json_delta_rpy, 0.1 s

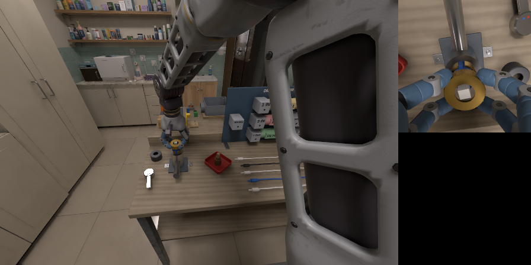R 778 237 132, 9 1 -100, 12 99 2, 26, tips 20 -20 144, 18 22 145, -18 21 145, -18 -21 145. Camera 322 181 493, 82 -8 -56, -10 -100 0

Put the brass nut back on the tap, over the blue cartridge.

{"arm": {"position": {"x": 0.0, "y": 0.2, "z": -4.9}, "rotation": {"roll": 0.4, "pitch": -0.4, "yaw": 1.8}, "grip": 0.09}}
